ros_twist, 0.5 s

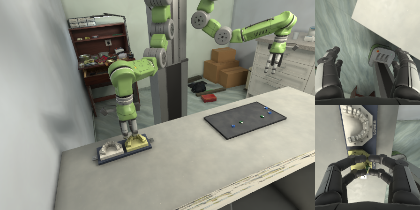R 305 -547 54, -2 -6 -100, -97 25 0, 3, tips 18 -9 131, 18 9 131, -18 9 131, -18 -10 131. L 399 380 122, 0 0 -100, 23 -97 0, 126, tips 18 74 147, 18 -74 147, -18 -74 147, -18 74 147. Base. Camera 843 -742 504, -73 47 -50, 57 81 -7

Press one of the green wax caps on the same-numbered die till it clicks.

right_twist: {linear: {x: 0.000, y: -0.001, z: -0.031}, angular: {x: 0.00, y: 0.00, z: 0.00}}
right_gripper: {position: 0.000}
right_thumb: {thumb_x: 0.000, thumb_y: 0.015, thumb_z: -0.009}
right_index: {index_x: 0.000, index_y: -0.021, index_z: -0.013}
right_middle: {middle_x: 0.000, middle_y: -0.023, middle_z: -0.013}
right_ring: {ring_x: 0.000, ring_y: 0.021, ring_z: -0.013}
left_twist: {linear: {x: 0.000, y: 0.000, z: 0.000}, angular: {x: 0.00, y: 0.00, z: 0.00}}
left_gripper: {position: 0.126}
left_thumb: {thumb_x: 0.000, thumb_y: 0.000, thumb_z: 0.000}
left_index: {index_x: 0.000, index_y: 0.000, index_z: 0.000}
left_middle: {middle_x: 0.000, middle_y: 0.000, middle_z: 0.000}
left_ring: {ring_x: 0.000, ring_y: 0.000, ring_z: 0.000}
cmd_vel: {linear: {x: 0.000, y: 0.000}, angular: {z: 0.000}}
